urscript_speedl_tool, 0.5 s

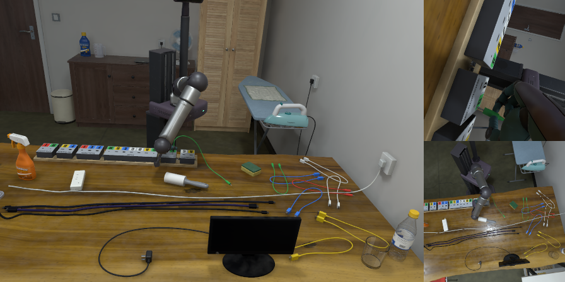R -146 805 1565, 61 45 65, -73 1 68, 0, tips 18 35 106, 19 56 108, 6 45 63, -10 42 56, -22 42 51. Base. Camera 1647, 3 43 90, 100 -7 0

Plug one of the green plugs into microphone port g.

speedl(in_tool([0.014, 0.000, 0.008, 0.00, 0.00, 0.00]), a=5)
rq_move(255)
set_thumb([0.000, 0.000, 0.000])
set_index([0.000, 0.000, 0.000])
set_middle([0.000, 0.000, 0.000])
set_ring([0.000, 0.000, 0.000])
set_little([0.000, 0.000, 0.000])
set_base([0.000, 0.000, 0.000])
